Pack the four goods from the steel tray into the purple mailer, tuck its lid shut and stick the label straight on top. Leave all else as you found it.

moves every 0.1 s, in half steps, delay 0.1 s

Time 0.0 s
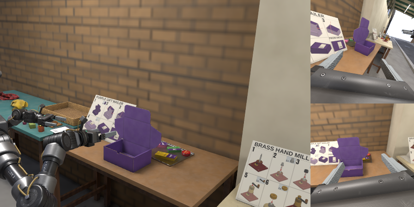C514 R448618570562507578578483440110e408643461 L358649685598507481481500402110e241682701

hold
R500498500 L500498500
R500492500e500492500 L500492500e500492500
R500484500e500484500 L500484500e500484500
R500474500e500476500 L500476500e500476498
R500468500e500470500 L500468500e500468498
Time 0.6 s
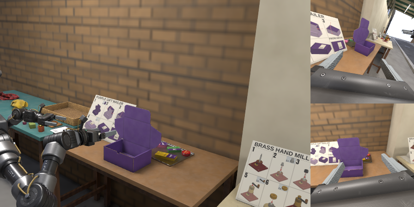C514 R448616570562507578578483440110e408640461 L358647685598507481481500402110e241679701

R500460500e500460500 L500460500e500460500
R500452500e500452500 L500452500e500452502
R498444500e501442498 L500444500e501446504
R498438500e501434498 L498438500e504442507
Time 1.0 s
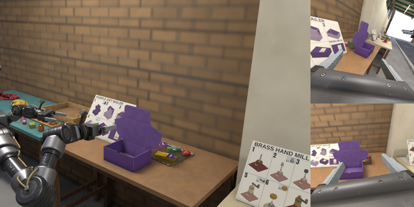C514 R449608570562507578578483440110e408631461 L358639685598507481481500402110e241670702

R498444500e501442498 L498444500e501446506
R500450500e500450500 L500450500e500452502
R500456500e500456500 L500454500e500454498
R500454500e500456500 L500454500e500454498
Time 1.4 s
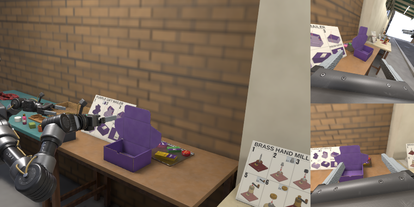C514 R448597570562507578578483440110e409620461 L358628685598507481481500402110e242661702

R500452500e500454500 L500452500e500452500
R500450500e500450500 L500450500e500452500
R500452500e500454500 L500452500e500452498
R500452500e500454500 L500452498e500452498
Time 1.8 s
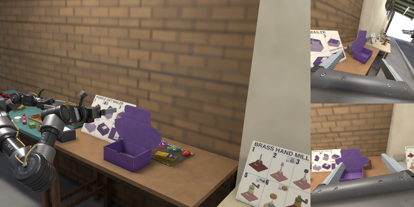C514 R448588570562507578578483440110e409611461 L358619685598507481481500402110e242651702

R500450500e500452500 L500452498e500452500
R500450500e500450498 L500450500e500452500
R500450500e500450498 L500450500e500450500
R498450500e500450500 L500448500e500448502
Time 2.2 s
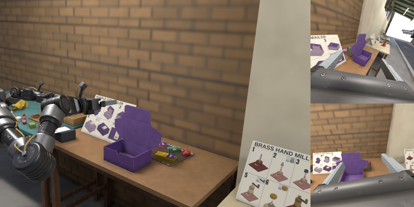C514 R449579570562507578578483440110e409602461 L358610685598507481481500402110e242642702

R500450500e500452500 L500450500e500450500
R500450498e500450500 L498450500e500450500
R500452500e500452500 L498452500e500454498
R498452500e500452500 L500452500e500452500
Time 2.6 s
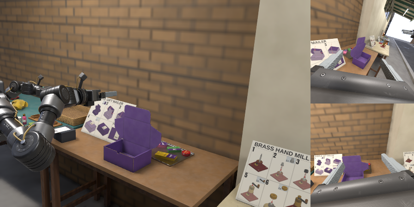C514 R449569570562507578578483440110e409592461 L358600685598507481481500402110e242633702

R498452500e500454500 L500454500e500452498
R500452500e500454500 L500454500e500452500
R500452500e500452500 L500452500e500452500
R500452500e500452500 L500452500e500452500
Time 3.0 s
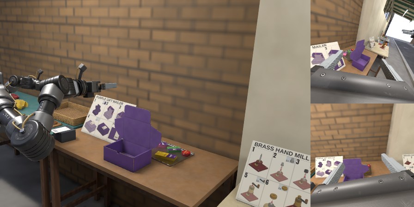C514 R448560570562507578578483440110e409583461 L358591685598507481481500402110e242623702

R500452500e500452500 L500452500e500452500
R500454500e500456500 L500454500e500454500
R500454500e500454500 L500454500e500454500
R500454500e500454500 L500452500e500454500
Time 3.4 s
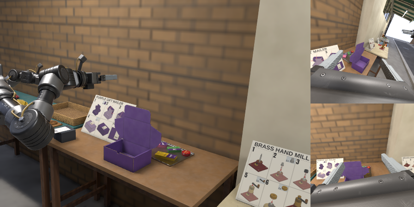C514 R448551570562507578578483440110e409574461 L358582685598507481481500402110e242614702

R500452500e500452500 L500452500e500452500
R500452500e500454500 L500452500e500452500
R500452500e500452500 L500452500e500452500
R500454500e500456500 L498454500e500454498
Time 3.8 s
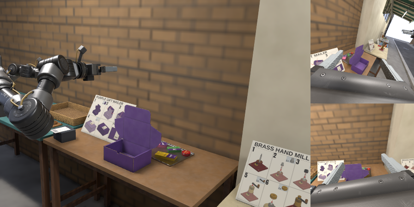C514 R448542570562507578578483440110e409565461 L358573685598507481481500402110e242605702

R500458500e498462500 L498458500e497458497
R500466498e499474502 L500468500e496464493
R498476499e498480500 L500476500e497472495
R500486500e498486500 L500484500e499484496
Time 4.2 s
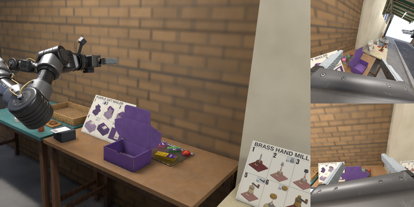C514 R448535570562507578578483440110e408559461 L358566685598507481481500402110e241598701

Re500492500 L500492500e500494500
hold
R500498500
hold
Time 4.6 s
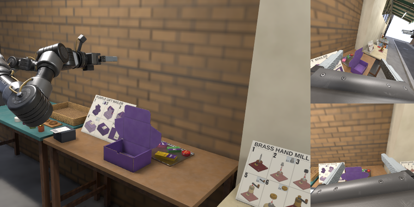C514 R448534570562507578578483440110e408558461 L358564685598507481481500402110e241597701

hold
hold
B503500497
B510500489
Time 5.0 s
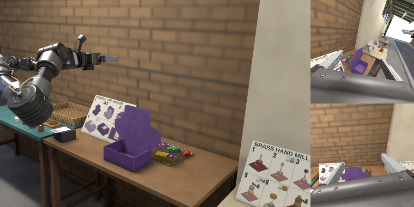C514 R448533570562507578578483440110e408558461 L358564685598507481481500402110e242597702

B520500478
L507502502 B531499467
R511504503 L511504503 B541498456
R511504501 B550498448
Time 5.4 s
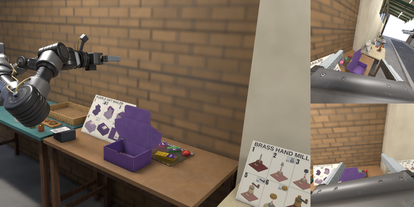C514 R457533563569507572572483433110e408558458 L378564685596507472472500404110e264597712

L510502500 B556497442
B562496435
R499500496 B567496429
B569496429
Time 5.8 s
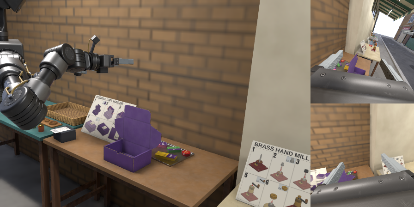C514 R474533546581507558559483421110e406559452 L420564681589507455455500411110e313597729

B570495426
B569495426
B567495430
B564496435
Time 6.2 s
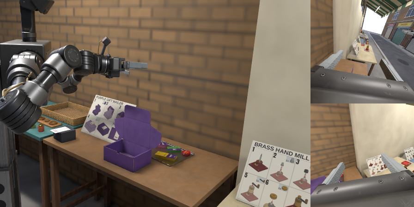C514 R491533522591507540540483410110e403559445 L466565666577507437437500423110e371597736

B558497440
B551497448
B542498455
R494496501 B533498466
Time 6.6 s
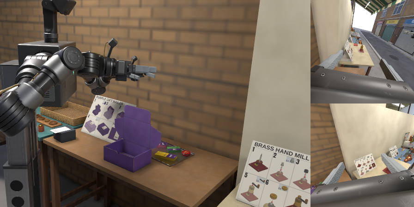C514 R500534503597507525526484405110e400559441 L498565649566507425425500434110e415597733

B524499476
L492496502 B512499488
R495496505 L491496506 B504499498
R495496505 B500499505
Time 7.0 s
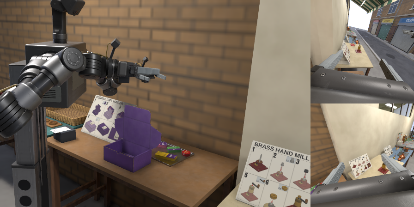C514 R502534498598507521522484404110e400558440 L507565643563507423422500437110e427597731

L493498504 B499499512
B499499519
B500499526
R504502501 B500499533
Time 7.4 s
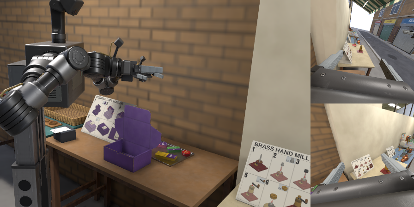C514 R506533505596507526526483405110e408558442 L503564651567507426426500433110e419597734

L501500504 B500499541
R499498504 B500499547
B500499553
B500499558
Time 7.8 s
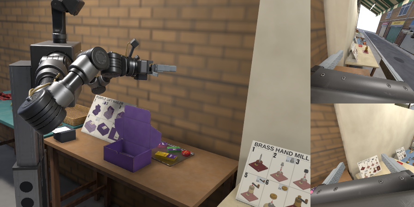C514 R517533524592507538539483409110e429558447 L495564668576507436436500424110e400597739

B500499563
B501499568
R500500502 B501499574
L499500502 B500499576
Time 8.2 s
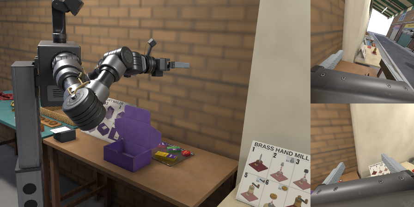C514 R530533552583507555556484419110e457557461 L479564689587507452452500412110e372597741

B500499581
B501499582
B501499583
L500500500 B501499586
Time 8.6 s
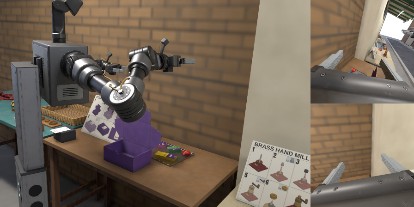C514 R535533591567507574574483434110e488557484 L453564712596507474474500403110e338597736

R500500500 B501499587
B501499589
B501499588
B501499587
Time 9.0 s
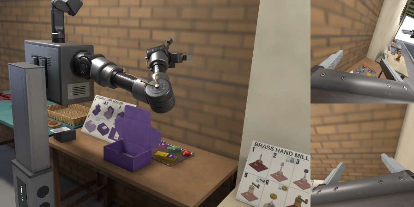C514 R532533633546507588588483455110e513557517 L422564728600507500500500400110e304597722

B501499585
B501499584
B501499581
B501499579
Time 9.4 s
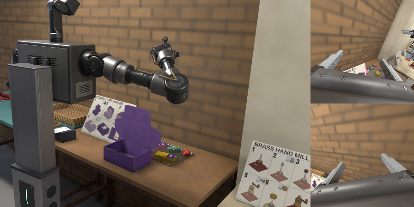C514 R519533669523507597596483478110e528557553 L389564736597507524524500403110e276597701

B501499575
B501499569
B501499566
R501500498 B501499562
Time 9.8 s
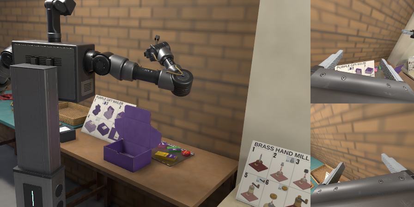C514 R501533698503507600599483499110e534557586 L360564735590507543544500410110e256597678

B501498556
R501500498 L502500500 B501498549
B501498544
B501498537
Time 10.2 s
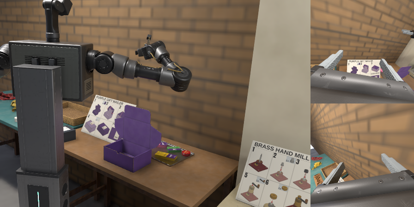C514 R484533715488507599598483513110e534557610 L339564732582507556557500417110e246597660

B500498531
L502500500 B500498524
R501498498 B500498516
R503498497 L504498499 B500498509
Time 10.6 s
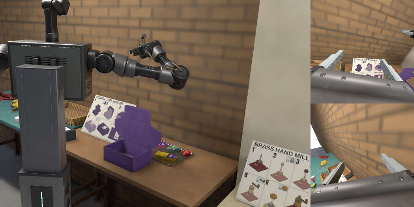C514 R475533723480507598596483520110e533557621 L330564729578507562562500422110e242597650

hold
hold
hold
L500500500
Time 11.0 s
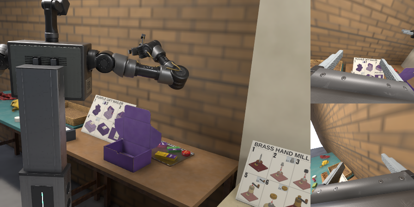C514 R475533724480507598596483521110e533558623 L329564728577507563563500422110e241597649

hold
hold
R506518492498496499500 L515512492499506502496 B500500500
R515540484493494498495 L533528482499512506488
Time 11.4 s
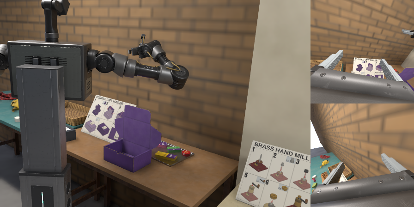C514 R475534723479507598596483522110e533560623 L330565728578507562562500422110e242597650

R528572472488488495500 L560550469499520513500
R538594462485484491492 L579564460498526517489
R544610452484482492500 L591574451498532519500
R545614450481482490497 L594580448498534519491
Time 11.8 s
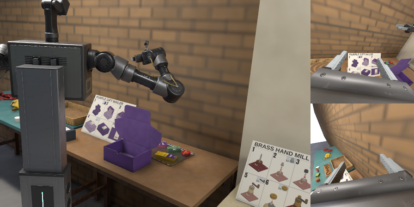C514 R481550717471517594593481532102e525583617 L343576722586516549549505413089e246601653

R543614450481480490500 L592582447497534519500
R544614452481480490496 L590580449497534519491
R544614452481480490500e477522423 L588580449497534519500
R545612450481482490497e488498418 L590582449497534519491
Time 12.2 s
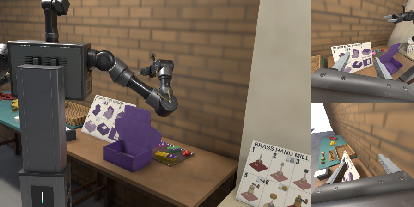C514 R490572707460530587586480546095e518594604 L361592712592527528527508404071e256605660

R547612447481482490500e494484425 L590582447498532519500
R547610447483480490496e500472434 L588580447498532519491
R547612449481480490500e505464445 L586580448497532519500
R547614449481480490497 L587580450497534521492
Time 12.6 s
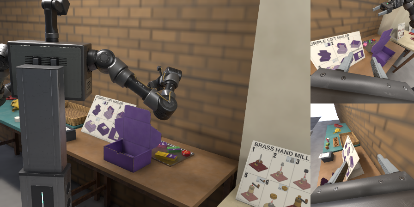C514 R499593697452542577578481559088e517589590 L378607702592539508505508400053e270609668

R547614449481482490500e516456471 L588582449497534521500
R549614449481482490497e523446478 L588580449499534521500
R549612449481482488500 L586578448498534519500
R547612447481480488496 L585576450498532519500e587488544
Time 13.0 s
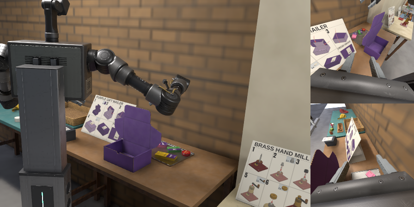C514 R508615688446554565569484571082e521581586 L395623692585551487482506402045e287611675

R545614448481480490500 L585576452497532519500e592482545
R545614450481480490500 L580572458498530519500
R545616450481482490500 L566558465498524515500
R544612452483482490500e534440555 L548538478499518511500
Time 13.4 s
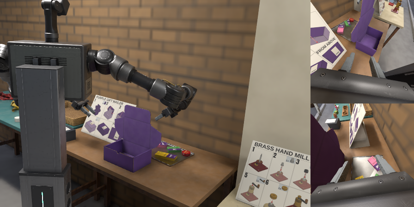C514 R517637678442564550558489581078e526574592 L411636684575560470462501407045e304608682

R538602454483484490500e537432565 L524518488
R531590459485484489500e530442571
R526580465487486491500e519470569
R522570472488488493500e509490564
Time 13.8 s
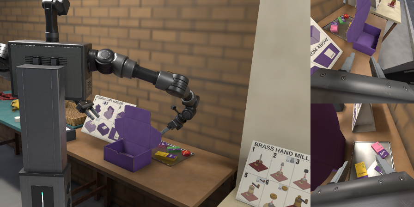C514 R524655670441571538548494587078e531564605 L414639682572561467458500409045e309607683

R519562477490490494500e503502555 L500500502
R516560480490492494500e499512548
R513558478490492494500e496516544
R506554482490492494500e494520543
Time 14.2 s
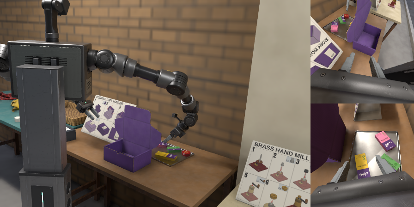C514 R527667666441575530543498590078e532565615 L414639683572561467458500409045e309607684

R501544489493494496500e495520536
R499530494495496497500e496514524
R499516496
hold
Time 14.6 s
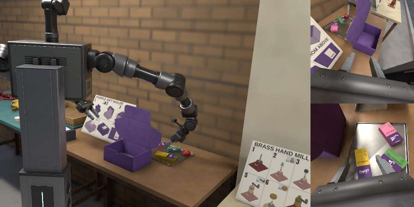C514 R528673665442577525540500592078e531568620 L414639683572561467458500409045e309607683

hold
hold
hold
R498502500
R498514499
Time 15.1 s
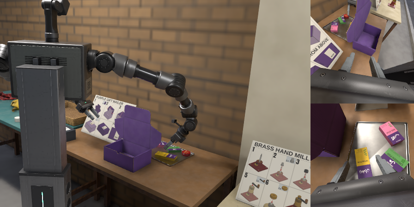C514 R527673665442578525540500592078e530568620 L414639683572561467458500409045e309607683

R497528495
R494544493500500498500
R493554496
R491554498500502498500
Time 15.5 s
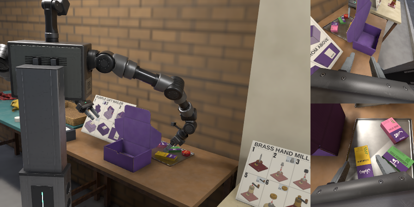C514 R527681664442578525540500592078e528575622 L414639683572561467458500409045e309607684

R490548502
R488540503
R489532505
R494518501
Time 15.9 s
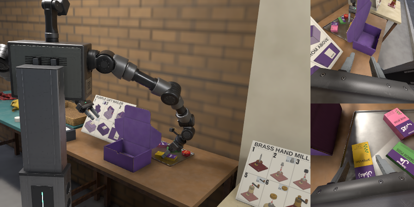C514 R525689664443578525540500592078e525582625 L414639683572561467459500409045e309607684

R497506503500500500500
R500500500
R500500500500500500469
hold
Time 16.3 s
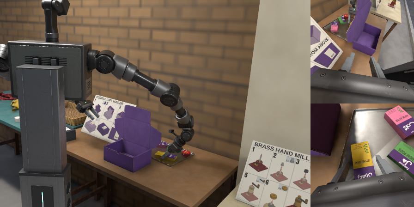C514 R524690665443578525540500592078e524583626 L414639683572561467458500409045e309607683

Re503494503
R500500500
R500500498
hold
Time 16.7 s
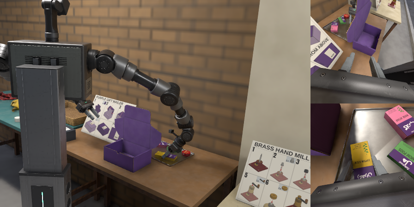C514 R524690665443578525540500592054e525582626 L414639683572561467458500409045e309607683

hold
R500500500500500500490
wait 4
R500482500
R503464495499504502500
R513452470499510502500e530436462
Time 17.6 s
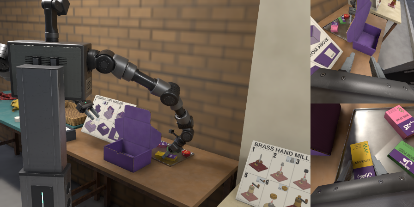C514 R524688665443578525541500591054e526579624 L414639683572561467458500409045e309607683

R518454440500516502500e530430445
R519460409500522500500e526430438
R513466394502524500500
R501472386500526500500
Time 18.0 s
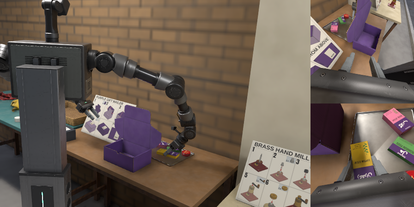C514 R528680653446578531551501586054e531566614 L414639683572561467458500409045e309607683

R489472387500526502500
R471468392500526502500 L498500500
R454462398502526501500
R436456415502526501500
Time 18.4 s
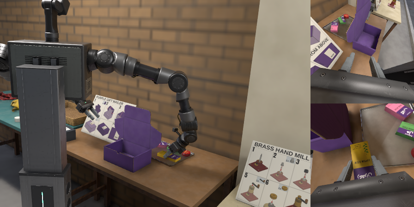C514 R525675632452578540564501576054e533558607 L414639683572561467458500409045e309607683

R419454429500524502500
R406452451500524500500
R397452474500524500500
R392456498500524500500
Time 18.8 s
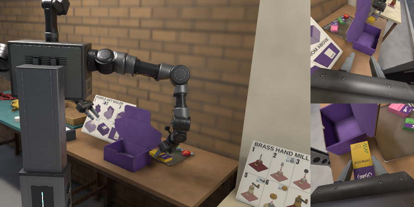C514 R510666619460578548576500565054e534552607 L414639682572561467458500409045e309607683

R391460517500520502500
R392466537500512502500
R395472551500506502500
R401480568
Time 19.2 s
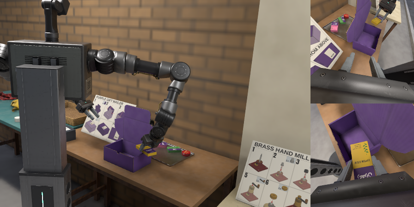C514 R489659623466578552584500555054e534551608 L414639682572561467458500409045e309607683

R408490580
R417500590
R425508597
R438516598
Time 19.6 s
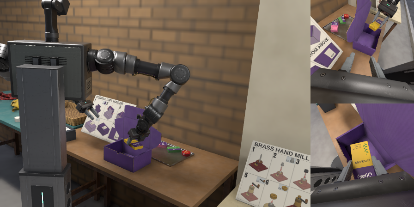C514 R472658638466578552584500554054e533556607 L414639683572561467458500409045e309607683

R449524593
R463524575
R472520554
R486512526
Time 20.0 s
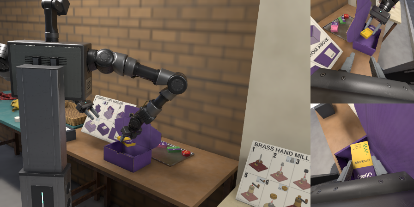C514 R463662655465578552584500555054e531566606 L414639683572561467458500409045e309607683

hold
hold
hold
hold
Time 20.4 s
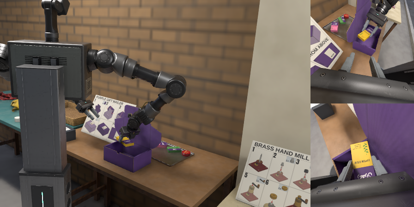C514 R461663657465578552584501555054e530567606 L414639682572561467458500409045e309607683

R507512496
R514530490
R514558490502502500500
R507576494
